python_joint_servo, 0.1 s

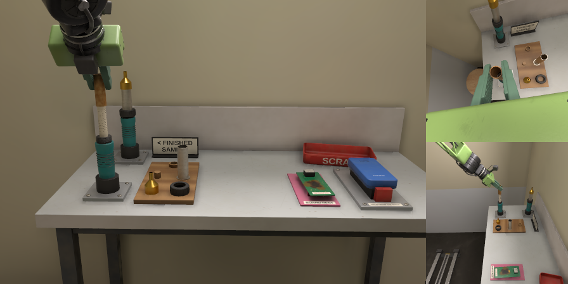R joints -13 34 109 92 -28 120, 926 80 217, 61 -34 -72, -48 -88 0, 19. Torso joints 617. Camera 179 312 340, 80 -52 -30, -55 -84 0
arm.servo_j([-0.221, 0.585, 1.905, 1.608, -0.481, 2.092])
arm.gripper.move(0.019)
torso.move(0.617)

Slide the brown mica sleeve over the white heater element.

arm.servo_j([-0.221, 0.588, 1.908, 1.596, -0.480, 2.106])
arm.gripper.move(0.014)
